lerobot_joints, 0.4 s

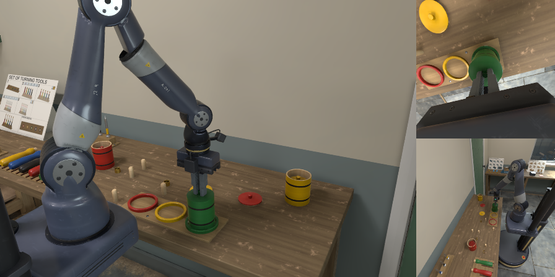R joints 36 26 115 0 39 -36, 321 -186 922, 0 0 -100, -1 -100 0, 12. Torso joints 530. Base. Camera -388 -658 1432, 79 49 -38, 51 -86 -4
{"j1.pos": 35.6, "j2.pos": 26.0, "j3.pos": 115.0, "j4.pos": 0.3, "j5.pos": 39.0, "j6.pos": -35.5, "grip.pos": 10, "t1.pos": 530.2, "forward.pos": 0.0, "left.pos": 0.0, "turn_left.pos": 0.0}

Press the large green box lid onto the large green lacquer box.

{"j1.pos": 35.6, "j2.pos": 26.0, "j3.pos": 115.1, "j4.pos": 0.3, "j5.pos": 38.9, "j6.pos": -35.5, "grip.pos": 24, "t1.pos": 530.3, "forward.pos": 0.0, "left.pos": 0.1, "turn_left.pos": 0.0}
